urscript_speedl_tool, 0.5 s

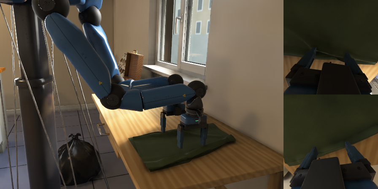R 212 416 837, -1 100 0, 95 1 30, 94. L 158 417 996, 1 100 0, -94 1 -33, 94. Base. Camera 1264, 0 25 97, 100 -2 0

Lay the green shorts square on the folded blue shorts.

speedl(in_tool([0.003, 0.002, 0.059, -0.01, -0.01, -0.05]), a=5) # right
rq_move(1) # right
speedl(in_tool([0.001, 0.001, 0.057, 0.00, -0.01, 0.00]), a=5) # left
rq_move(0) # left
set_base([0.000, 0.000, 0.000])
